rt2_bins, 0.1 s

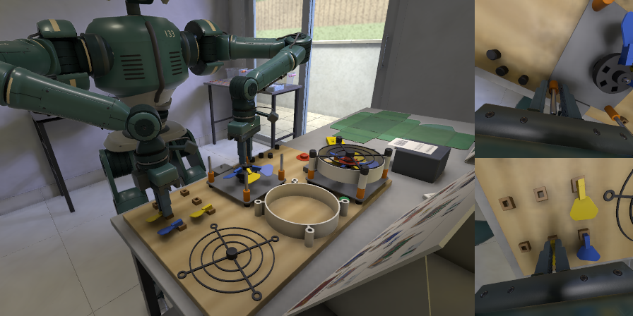R 408 -138 43, -1 5 -100, 100 8 -1, 7. L 342 154 59, 0 0 -100, 35 -94 0, 25. Base. Camera 912 -298 394, -73 54 -42, 61 79 -4

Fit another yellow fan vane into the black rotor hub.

0 128 128 134 128 128 128 255 128 129 134 128 128 128 198 128 128 128
